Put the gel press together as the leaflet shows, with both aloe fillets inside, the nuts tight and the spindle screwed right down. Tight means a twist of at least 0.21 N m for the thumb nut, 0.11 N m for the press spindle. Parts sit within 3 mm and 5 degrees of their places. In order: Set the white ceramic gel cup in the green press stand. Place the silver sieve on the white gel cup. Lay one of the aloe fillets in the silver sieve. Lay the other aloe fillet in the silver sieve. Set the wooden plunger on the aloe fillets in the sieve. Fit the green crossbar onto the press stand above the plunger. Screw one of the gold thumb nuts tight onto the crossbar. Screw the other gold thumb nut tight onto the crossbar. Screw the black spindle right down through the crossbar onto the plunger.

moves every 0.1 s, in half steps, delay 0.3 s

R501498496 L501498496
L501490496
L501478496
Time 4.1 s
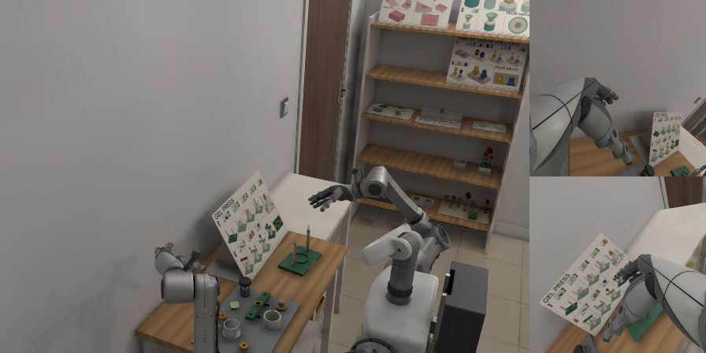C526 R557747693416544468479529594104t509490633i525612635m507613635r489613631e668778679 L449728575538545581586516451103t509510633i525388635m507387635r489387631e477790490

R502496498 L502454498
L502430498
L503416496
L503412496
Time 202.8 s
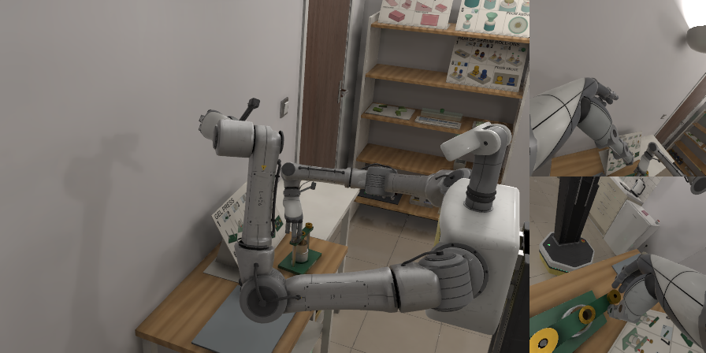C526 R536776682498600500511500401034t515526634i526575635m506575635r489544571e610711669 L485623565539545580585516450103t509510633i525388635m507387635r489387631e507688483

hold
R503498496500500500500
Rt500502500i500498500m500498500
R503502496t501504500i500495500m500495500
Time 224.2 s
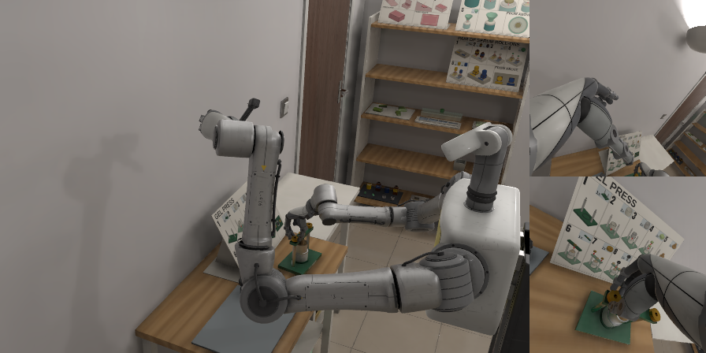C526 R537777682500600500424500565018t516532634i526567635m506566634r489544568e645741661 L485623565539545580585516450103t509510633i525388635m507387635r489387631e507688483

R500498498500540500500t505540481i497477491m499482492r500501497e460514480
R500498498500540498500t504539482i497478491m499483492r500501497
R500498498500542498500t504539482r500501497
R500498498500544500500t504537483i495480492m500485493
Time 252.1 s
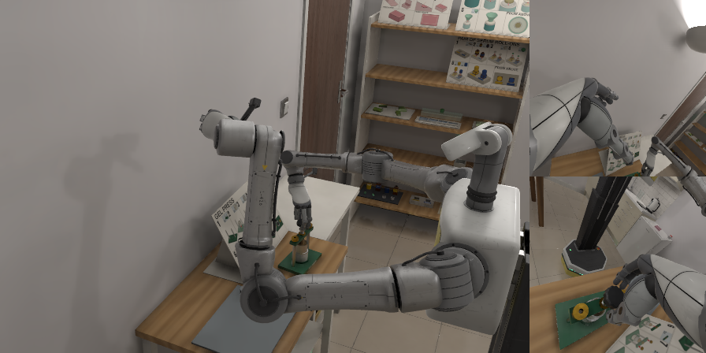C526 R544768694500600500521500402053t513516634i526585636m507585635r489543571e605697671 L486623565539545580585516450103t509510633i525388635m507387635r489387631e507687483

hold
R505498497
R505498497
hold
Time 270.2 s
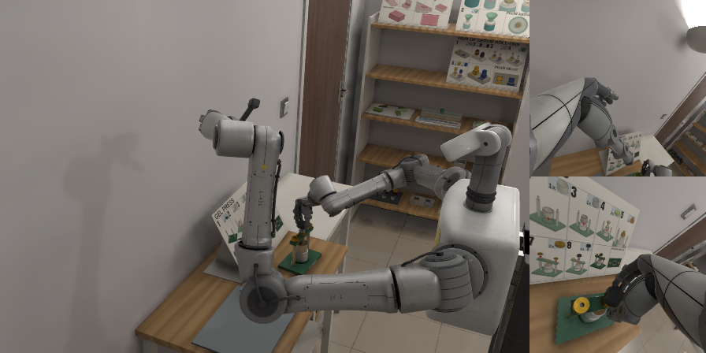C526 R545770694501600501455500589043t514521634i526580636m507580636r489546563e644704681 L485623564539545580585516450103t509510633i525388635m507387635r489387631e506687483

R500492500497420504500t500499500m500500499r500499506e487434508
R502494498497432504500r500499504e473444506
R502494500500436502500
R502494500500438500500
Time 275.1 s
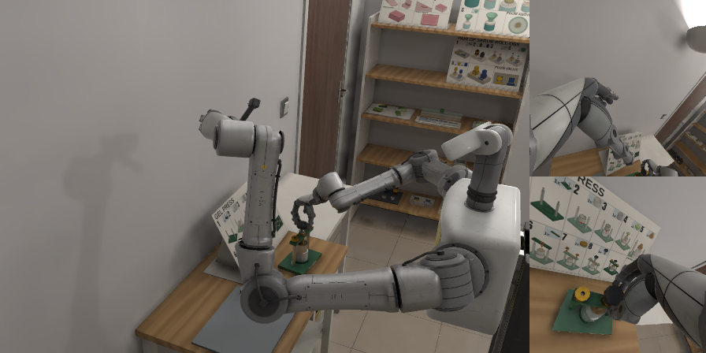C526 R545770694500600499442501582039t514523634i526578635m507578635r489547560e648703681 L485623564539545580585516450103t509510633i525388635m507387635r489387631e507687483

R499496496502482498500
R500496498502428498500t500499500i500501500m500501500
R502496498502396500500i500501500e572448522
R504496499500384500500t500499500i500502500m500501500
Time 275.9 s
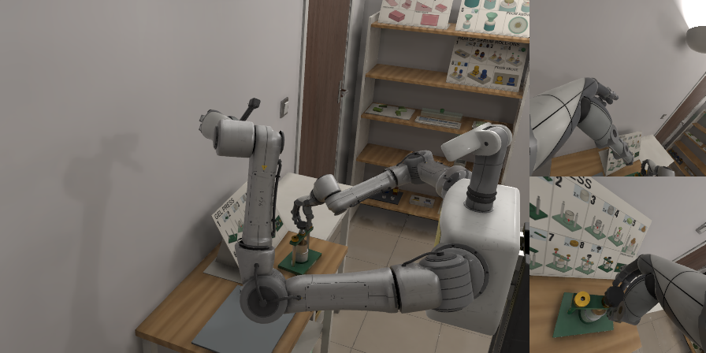C526 R544770694501600501438500578044t514521634i526581635m507580635r489547560e648700682 L486623564539545580585516450103t509510633i525388635m507387635r489387631e506687483

R500492500497434504500r500499506
R502494500500438502500
R502494502500438500500r500499503e453472502
R500494498500438500500
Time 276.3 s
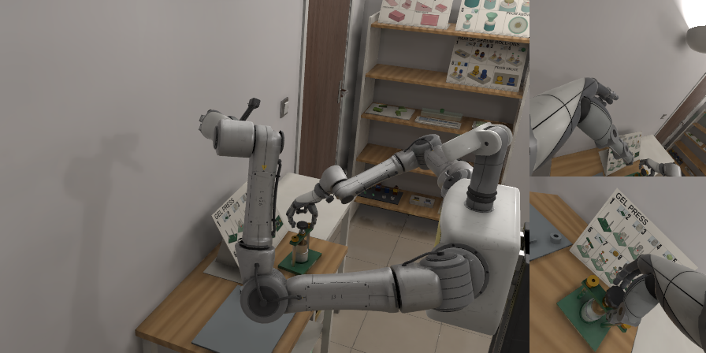C526 R544770694501600500401501517053t513516634i526585635m507586635r489545566e651686684 L485623565539545580585516450103t509510633i525388635m507387635r489387631e506688483

R497494494500438500500
R499496496498432500500e452538493
R501496496498412498500
R499496494498392498500
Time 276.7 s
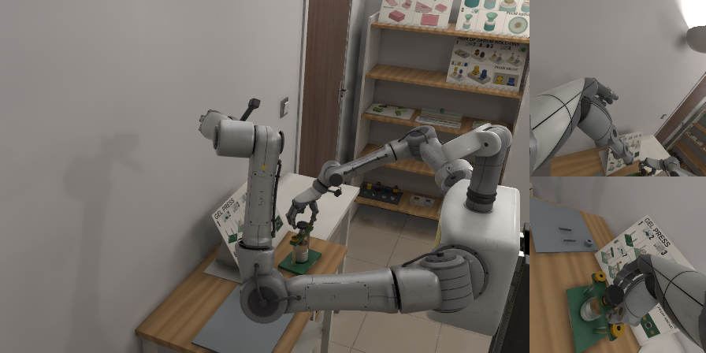C526 R545770694500600501404500472053t513516634i526585635m507585635r489544571e645681684 L485623565539545580585516450103t509510633i525388635m507387635r489387631e506688483

R499498492498384498500e367548467
R499496494498384498500e351534455
R499494494500384498500
R501494492500398498500
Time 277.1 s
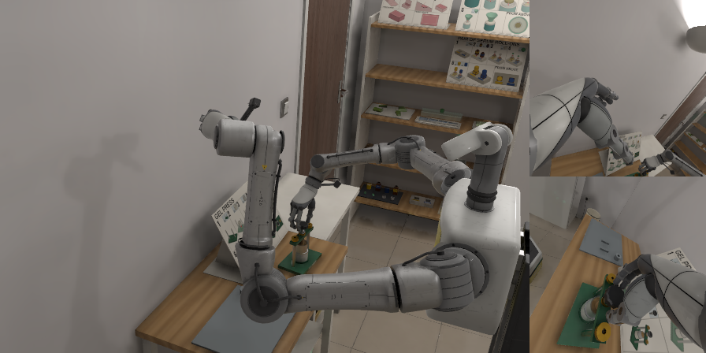C526 R545770695500600501437501422053t513516634i526585635m507585635r489543571e633690682 L486623565539545580585516450103t509510633i525388635m507387635r489387631e506688483

R501494492501440496500
hold
hold
hold
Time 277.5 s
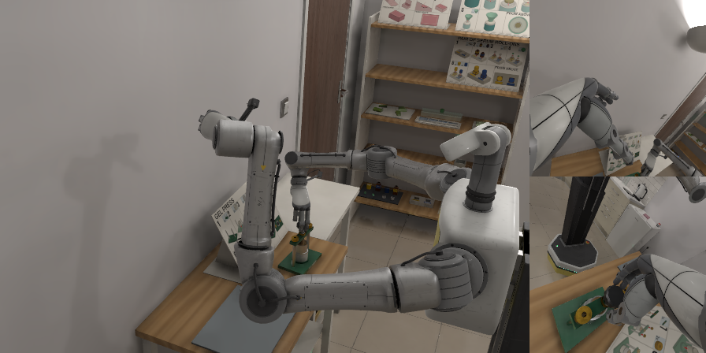C526 R544770694498600500512500401053t513516634i526585635m507585635r489543571e608695673 L485623565539545580585515450103t509510633i525388635m507387635r489387631e506687483

hold
R503498494t500501500i500499500m500499500
Rt501504500i500496500m500496500
Rt501505500i500495500m500495500
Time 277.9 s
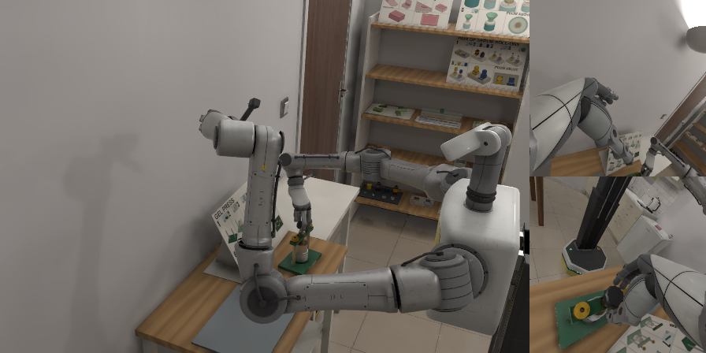C526 R544770694500600500521500402053t513516634i526585635m507585635r489543571e604695671 L486623565539545580585516450103t509510633i525388635m507387635r489387631e506687483

R505498497500508500500t501505500i500495500m500495500
R505498497500546500500t501504500i500496500m500496500e534496519
R505498497500588500500t501509499i499496500m500496499r500500499
R506496499500610500500t502523495i499491498m500491497r500500497
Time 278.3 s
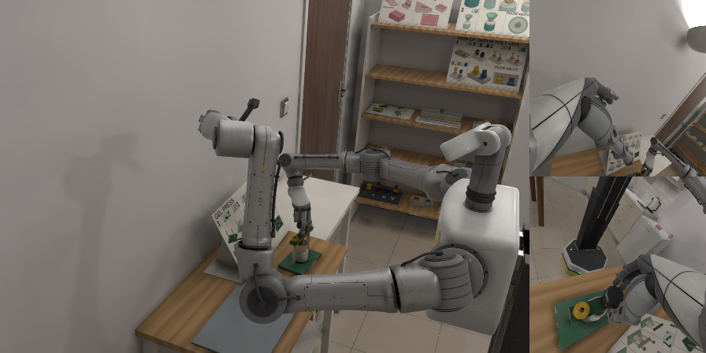C526 R544770694500600500521500402046t513519634i526582635m507582635r489543571e604695671 L485623565539545580585516450103t509510633i525388635m507387635r489387631e506687483

R506496499500616502500t502528492i499488497m500489496e628474540
R505496497499618504500t502524494i499490498m500491497r500500497
R505494495499612504500t501521495i499488498m500489497r500500497
R503494492499592504500t501518496i498489498m500490498r500500497e565454513
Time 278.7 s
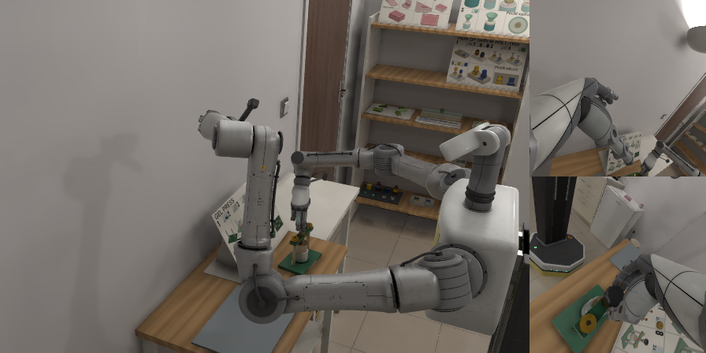C526 R544771694502600501470502405040t514522634i525578635m507578635r489544570e620693679 L485623565539545580585515450103t509510633i525388635m507387635r489387631e506687483

R501494492501570504500t501515497i499491499m500492499r500500497e533452507
R503496494502558502500t500512498i499493499m500495499r500501497e516454502 Le500498502
R503496496500556502500t500508499i500496499m500497499r500501497
R503496494500556502500t500505499i499497499m500498499e518496500 Le500500502
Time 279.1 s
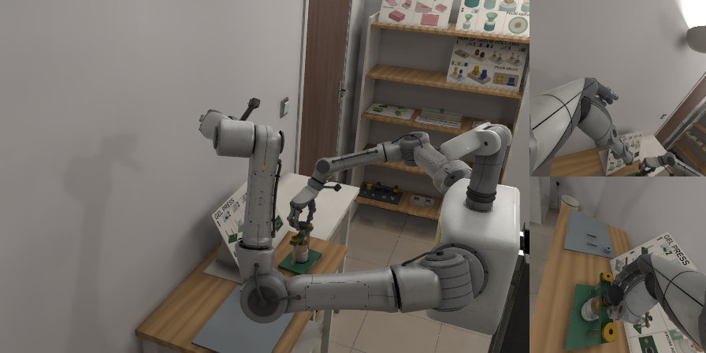C526 R544771695502600500412502453038t514523634i526578635m507577635r489544566e641684684 L485623565539545580585516450103t509510633i525388635m507387635r489387631e506688483

R501496492500554502500t500504499r500501499e530534500 Le500498502
R501496492502554502500t500503500i499497500m500498500r500501501e537560497
R501498494502554502500t500506499i500496499m500496499r500500502e531572494
R501498494502572502500t500511498i500493499m500494498r500500501
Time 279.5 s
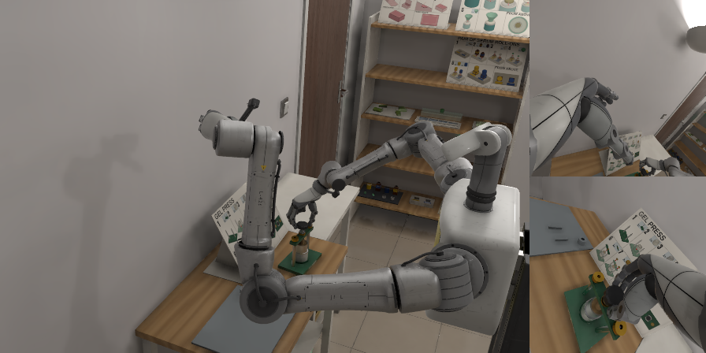C526 R545771694502600500400502493040t514523634i526579635m507578635r489545562e645677684 L485623564539545580585515450103t509510633i525388635m507387635r489387631e506687482

R501498494502596502500t500512498m500493498r500501499
R501498496502612502500t500510498i499493499r500501498
R499498496502616500500t500510498r499501498
R499498496502616498500t500509498i499494499m500494498r499501498e416566480
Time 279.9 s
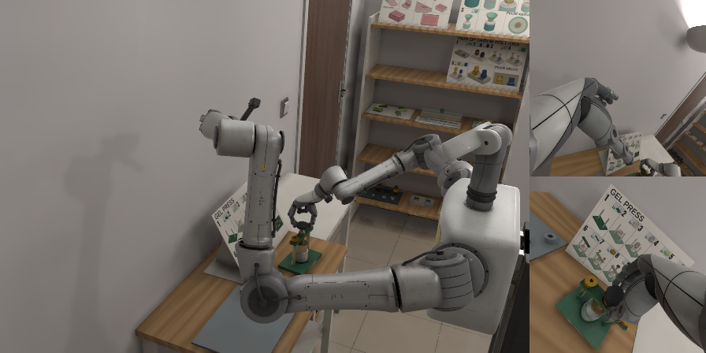C526 R545771694501600499407502536040t514523634i526579635m507579635r489545564e652689684 L486623565539545580585516450103t509510633i525388635m507387635r489387631e506687482

R499496496504614499500t500508499i499495499m500496499
R501496494504582499500t500504500i500498500m500498500r501500500
Rt500501500i500501500m500501500r501499501
R501496496500474498500t500499500i500501500
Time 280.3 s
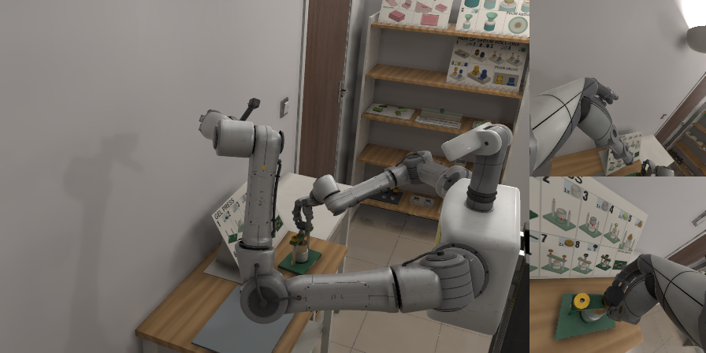C526 R545771694500600499462501593040t514522634i526578635m507578635r489546561e643704681 L485623565539545580585516450103t509510633i525388635m507387635r489387631e506687482

R502496498500422498500i500501500m500501500e554462518
R502496498500394500500t500499500i500501500m500501500
R502496498500386502500t500498500i500502500m500502500e568438520
R503498496500384502500t499495500i500506500m500505500r500500502
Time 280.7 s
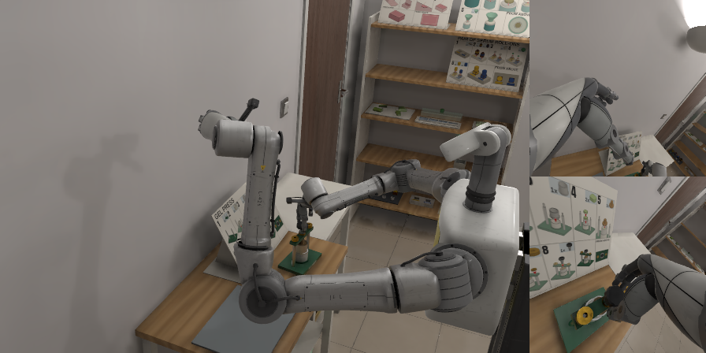C526 R544771694500600500489500599042t514521634i526580635m507579635r489546561e637708679 L485623565539545580585515450103t509510633i525388635m507387635r489387631e506687482

R501496496498384502500t499496500i500505500m500505500r500498505
R500494498498400502500r500499506e501432510
R500492500497422504500i499500500m500501500r500499506
R502492500497436504500r500499505
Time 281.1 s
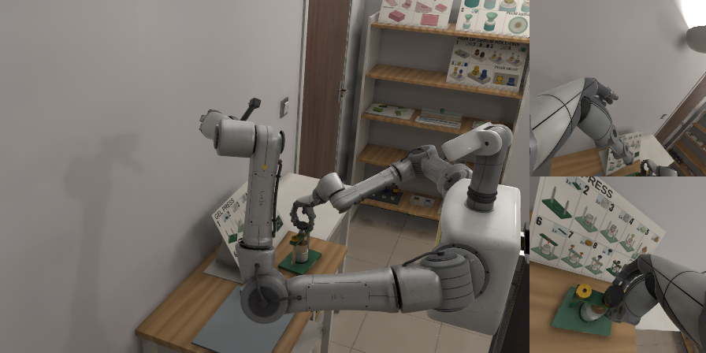C526 R545771694502600501422501562047t513519634i526582636m507582635r489546562e650696683 L486623565539545580585516450103t509510633i525388635m507387635r489387631e506687482

R502494500498440502500
R500494500500440502500
R498494498500440500500e460500498
R499496496498438500500
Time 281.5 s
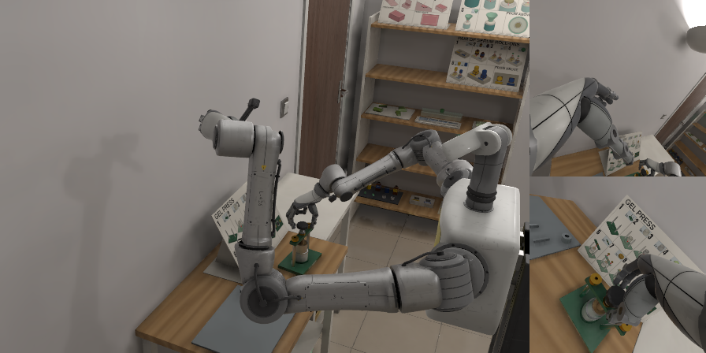C526 R545771694501600500400501505053t513517634i526585636m507585636r490544569e649683684 L485623565539545580585516450103t509510633i525388635m507387635r489387631e506687482

R499494496498434500500
R499496494498414500500e431550488
R499496494498396498500
R497494494498386500500
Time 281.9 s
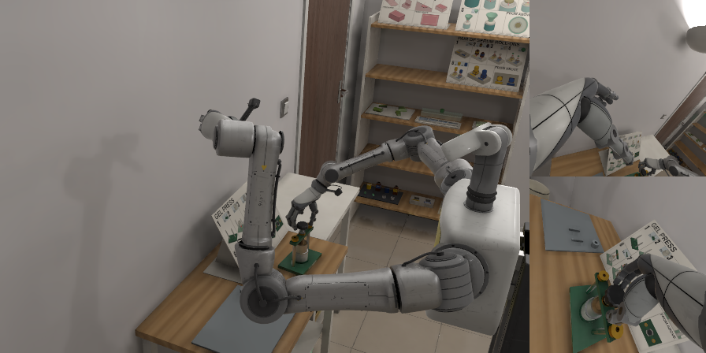C526 R545771695500600501407501463053t513516634i525585636m507585636r490543571e643681684 L485623565539545580585516450103t509510633i525388635m507387635r489387631e506687482

R499496494498384498500e357540454
R501496492498384498500
R501494492501394496500
R501494492501436496500
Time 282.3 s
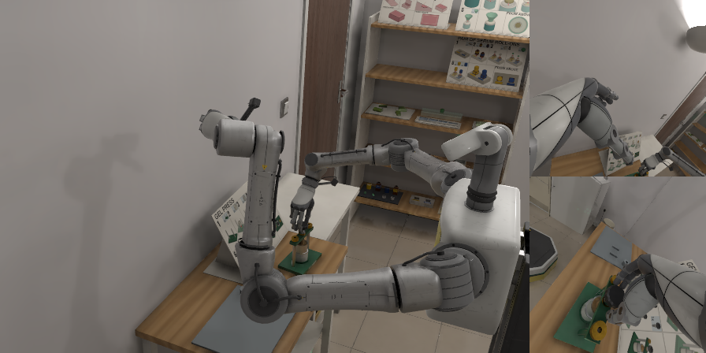C526 R545771695499600501453500412053t513516634i525585636m507585636r490543571e627691681 L485623565539545580585516450103t509510633i525388635m507387635r489387631e506687482

R503494492501476496500
hold
hold
R503498496
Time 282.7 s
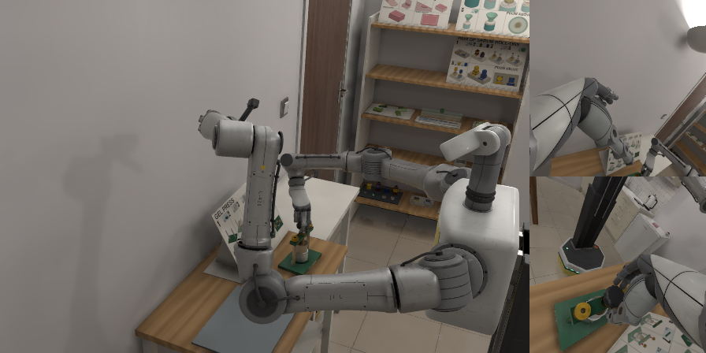C526 R544771694499600499520500402053t513516634i525585636m507585636r490543571e604695672 L485623565539545580585515450103t509510633i525388635m507387635r489387631e506687482

Rt500501500m500499500
Rt501504500i500496500m500496500
R501496496502500500500t501505500i500495500m500495500
Rt501505500i500495500m500495500
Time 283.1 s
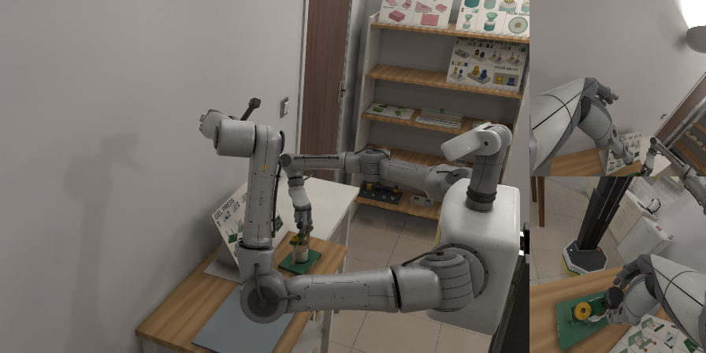C526 R545771694500600500522500402053t513516634i525585636m507585636r490543571e603695671 L486623565539545580585516450103t509510633i525388635m507387635r489387631e506687482

R503496496502502500500t500501500i500499500m500499500
R503496496500530500500t501511498i500495499m500495498r500500499e517494508
R503498496500574500500t502524494i499488497m500489496r500500497
R506498499500606502500t503534490i499484496m500485495
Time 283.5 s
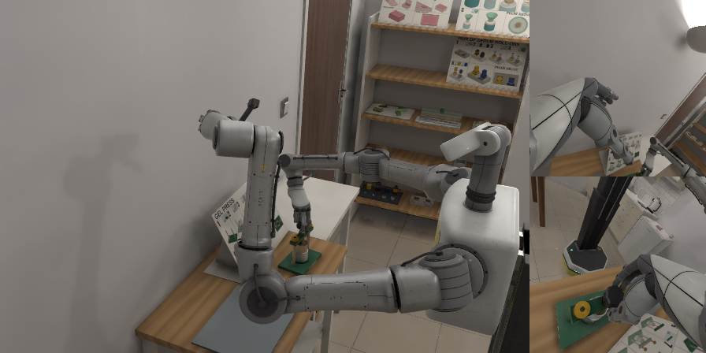C526 R544771694500600500522500402044t514520634i525580636m507580636r490543571e603695671 L485623565539545580585516450103t509510633i525388635m507387635r489387631e506687482

R506496497499614504500t502530491m500489497r500500497e627478548
R506496497499616504500t502528492i498486497r500500497
R505496497500616502500t502524494i498488498m499491498r500500497
R505496495500602502500t501520495i499490498m499492498r500500497e581450515
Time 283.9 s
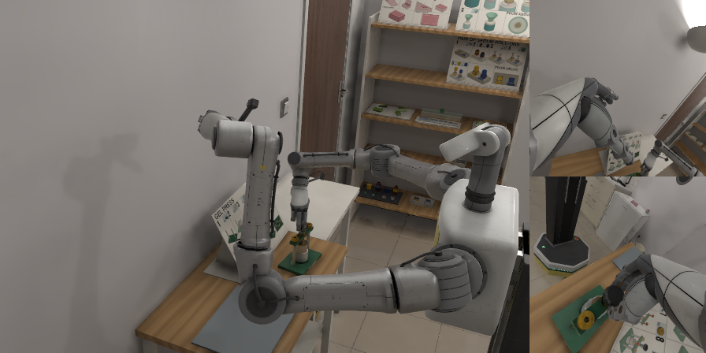C526 R544771694501600501477502403038t514523634i526578635m507576634r490543568e617693678 L485623565539545580585515450103t509510633i525388635m507387635r489387631e506687482

R503496492499578504500t501516497i499492499m500494499r500501497
R503496494501560504500t500511498i499494499m500496499r500501497e520454505
R503496494502554502500t500508499i499495500m500498500r500501497
R503496494500554502500t500506499i500497500m500499500r499501498
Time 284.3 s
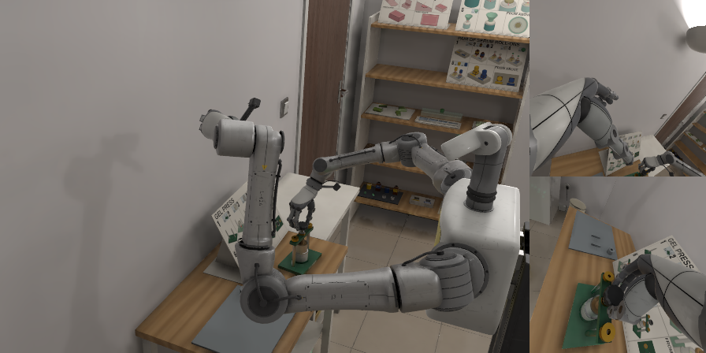C526 R544771695502600501414502448038t514524634i526579635m506577634r490543565e639684684 L485623565539545580585516450103t509510633i525388635m507387635r489387631e506687482

R503498492500554502500t500505499r499501500e524516501 Le500500500
R501498490500552502500t500504499i500497499m500499500r500501501e536552499 Le501504510
R501498492502554502500t500504500i500498500r500500503e537568497
R501500494502560502500t500507499i499497499m500498499e525582493
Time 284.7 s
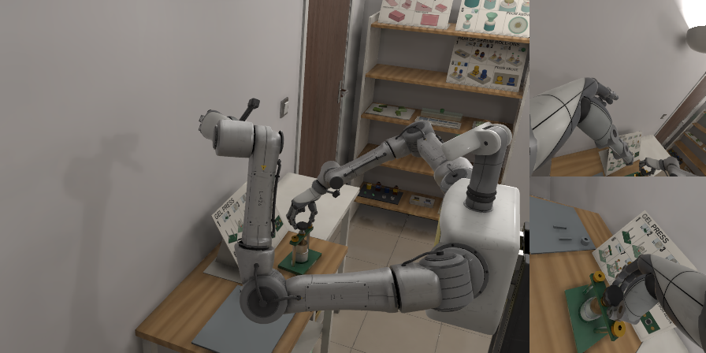C526 R544771695501600501401502488040t514522634i526579636m506577635r489545561e643675684 L485623565539545580585515450103t509510633i525388635m507387635r489387631e506687482

R501500494502582502500t501512498i499495499m500495498r500500501
R501500496502602502500t501512498r500501498
R499498496502612502500t500511498i500494499r500501497
R499498496502616500500t500513498i499493499m500494499
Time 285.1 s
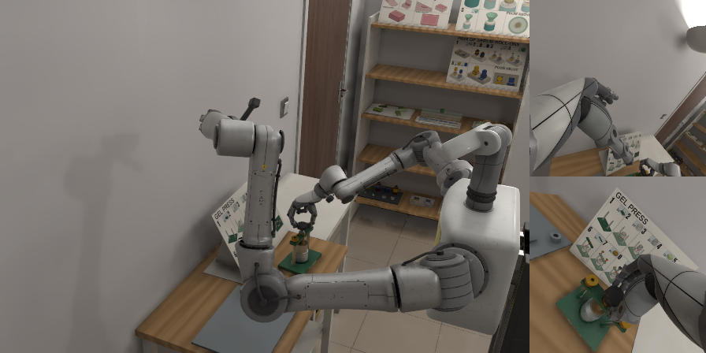C526 R544771694501600500404501528041t514522634i526579636m506578635r489545564e651687684 L485623565539545580585516450103t509510633i525388635m507387635r489387631e507688483

R499498496502616500500t500513498
R499498496504606499500t500509498i499495499m500496499
R499498496504564499500t500503500i500499500m500499500e436532481
R501498496502514498500t500500499i501501500m500501500r500500501
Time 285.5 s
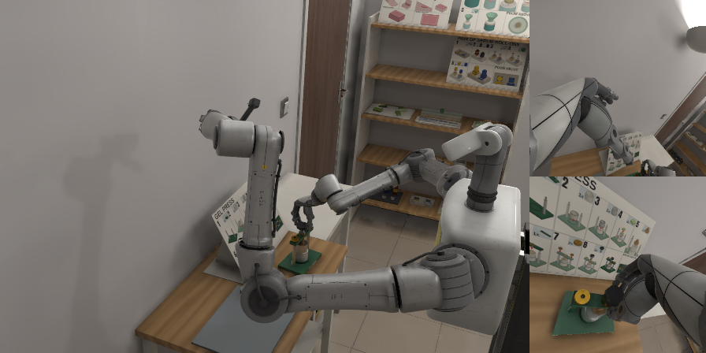C526 R545771694500600499451501587039t514523634i526578635m506578635r489546561e645702681 L485623565539545580585516450103t509510633i525388635m507387635r489387631e507688483

R500498498500460498500t500499500m500501500
R500498498500422498500i500501500m500501500
R502496498500406500500t500499500i500502500m500501499
R504496499500404502500t500497500i500504500m500504499e564450517
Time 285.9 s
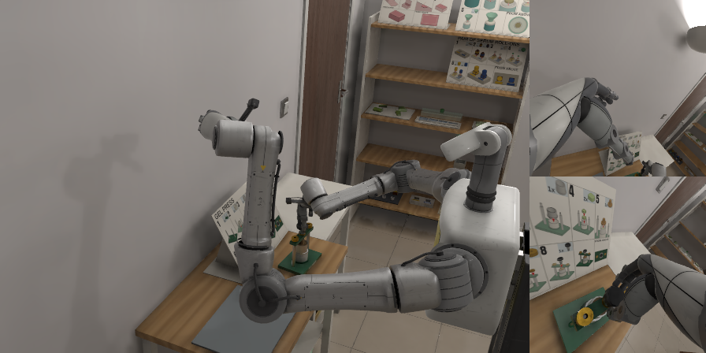C526 R544771694500600500496500600041t514521634i525579635m506578635r489546561e635709678 L485623565539545580585515450103t509510633i525388635m507387635r489387631e506688483

R502496498500402502500t499496500i500505500m500506500r500499503
R502496498500402502500m500504501r500499505
R502498498498404502500r500498507
R502496498498410502500e493432509
